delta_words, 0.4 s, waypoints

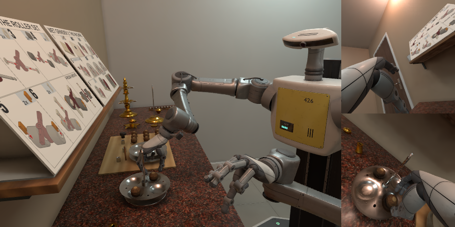R -96 481 878, 0 100 0, -99 0 -16, 42, tips 14 22 134, 26 80 135, 7 80 135, -11 43 71. L 90 321 464, -76 46 -45, 27 87 42, 104, tips 9 10 133, 25 -111 135, 7 -113 136, -11 -44 71. Base. Camera 558, -1 27 96, 100 5 0

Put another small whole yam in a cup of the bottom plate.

R right 1 up 29 away 138 tipaway 3 cw 7 open 5t499497500i500502500m500502500r500500500 L right 0 tipaway 0t500500500i501498499m500501500r500500500 B500500500
